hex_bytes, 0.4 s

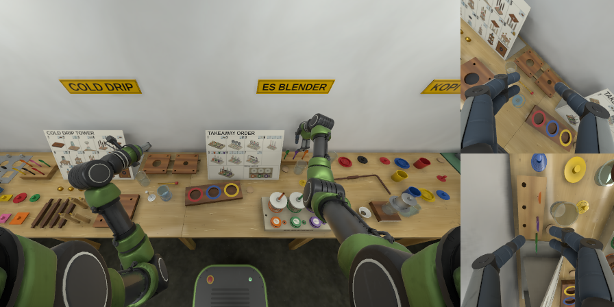R 389 727 632, 1 100 0, 15 0 -99, 38, tips 0 -28 146, 12 27 147, -12 27 147. L -365 531 415, -25 74 63, 77 -25 59, 55, tips 0 37 145, 12 -35 147, -12 -35 147. Base. Head 0 52. Camera 896, 0 79 62, 100 0 0

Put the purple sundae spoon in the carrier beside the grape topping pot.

8298008E18007E2801C9F80084E8018007C48018007BF8018008008008008008008F9800800800800800800800800800800800800800800
